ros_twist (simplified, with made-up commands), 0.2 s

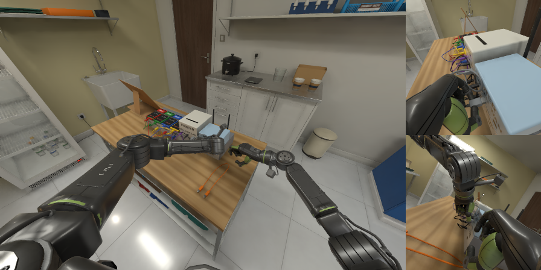R 574 3 116, 7 61 -79, 35 73 59, 18, tips 17 24 107, 17 70 107, 6 43 74, -10 40 66, -21 39 59. L 636 154 92, 48 -11 -87, -28 -96 -4, 3, tips 18 -33 107, 19 -58 109, 6 -45 63, -10 -43 56, -22 -42 51. Base. Head 16 39. Camera 106 24 628, 75 21 -63, 27 -96 0

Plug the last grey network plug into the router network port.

right_twist: {linear: {x: 0.000, y: 0.000, z: 0.000}, angular: {x: 0.00, y: 0.00, z: 0.00}}
right_gripper: {position: 0.018}
right_thumb: {thumb_x: 0.000, thumb_y: 0.000, thumb_z: 0.000}
right_index: {index_x: 0.000, index_y: 0.000, index_z: 0.000}
right_middle: {middle_x: 0.000, middle_y: 0.000, middle_z: 0.000}
right_ring: {ring_x: 0.000, ring_y: 0.000, ring_z: 0.000}
right_little: {little_x: 0.000, little_y: 0.000, little_z: 0.000}
left_twist: {linear: {x: 0.010, y: -0.007, z: 0.004}, angular: {x: 0.02, y: 0.02, z: 0.16}}
left_gripper: {position: 0.000}
left_thumb: {thumb_x: 0.000, thumb_y: 0.000, thumb_z: 0.000}
left_index: {index_x: 0.000, index_y: 0.000, index_z: 0.000}
left_middle: {middle_x: 0.000, middle_y: 0.000, middle_z: 0.000}
left_ring: {ring_x: 0.000, ring_y: 0.000, ring_z: 0.000}
left_little: {little_x: 0.000, little_y: 0.000, little_z: 0.000}
cmd_vel: {linear: {x: 0.000, y: 0.000}, angular: {z: 0.00}}
head: {pan: 0.00, tilt: 0.00}
